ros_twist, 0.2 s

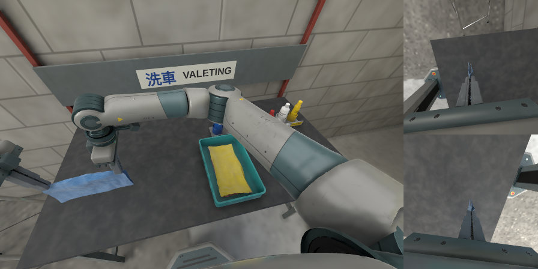R 464 221 190, 0 15 -99, -100 -5 0, 3. L 451 453 190, 1 -14 -99, 100 5 1, 3. Base. Head -12 48. Camera 132 -12 686, 65 -14 -74, -21 -98 0

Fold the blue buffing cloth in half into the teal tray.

right_twist: {linear: {x: 0.029, y: -0.219, z: 0.018}, angular: {x: -0.02, y: 0.00, z: 0.09}}
right_gripper: {position: 0.006}
left_twist: {linear: {x: 0.007, y: -0.220, z: 0.021}, angular: {x: 0.02, y: 0.00, z: 0.09}}
left_gripper: {position: 0.006}
cmd_vel: {linear: {x: 0.000, y: 0.000}, angular: {z: 0.00}}
head: {pan: 0.00, tilt: 0.00}
